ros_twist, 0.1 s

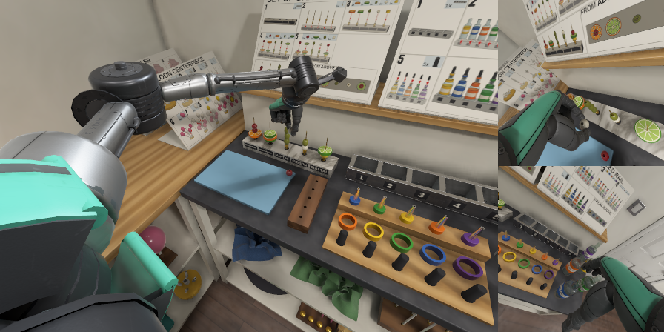R 442 -176 281, 0 0 -100, 100 0 0, 96, tips 15 -12 123, 21 106 124, 4 106 125, -13 107 122, -28 104 102. L 621 355 155, 6 -4 -100, -53 -85 0, 7, tips 15 -30 124, 16 -61 125, 7 -43 69, -10 -40 61, -21 -40 55. Base. Head 41 35. Camera 125 58 516, 53 53 -66, 65 -76 -9

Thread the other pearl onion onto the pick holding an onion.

right_twist: {linear: {x: 0.000, y: 0.000, z: 0.000}, angular: {x: 0.00, y: 0.00, z: 0.00}}
right_gripper: {position: 0.096}
right_thumb: {thumb_x: 0.000, thumb_y: 0.000, thumb_z: 0.000}
right_index: {index_x: 0.000, index_y: 0.000, index_z: 0.000}
right_middle: {middle_x: 0.000, middle_y: 0.000, middle_z: 0.000}
right_ring: {ring_x: 0.000, ring_y: 0.000, ring_z: 0.000}
right_little: {little_x: 0.000, little_y: 0.000, little_z: 0.000}
left_twist: {linear: {x: 0.089, y: -0.069, z: 0.007}, angular: {x: 0.00, y: 0.00, z: 0.00}}
left_gripper: {position: 0.000}
left_thumb: {thumb_x: 0.000, thumb_y: 0.000, thumb_z: 0.000}
left_index: {index_x: 0.000, index_y: 0.000, index_z: 0.000}
left_middle: {middle_x: 0.000, middle_y: 0.000, middle_z: 0.000}
left_ring: {ring_x: 0.000, ring_y: 0.000, ring_z: 0.000}
left_little: {little_x: 0.000, little_y: 0.000, little_z: 0.000}
cmd_vel: {linear: {x: 0.000, y: 0.000}, angular: {z: 0.00}}
head: {pan: 0.00, tilt: 0.00}
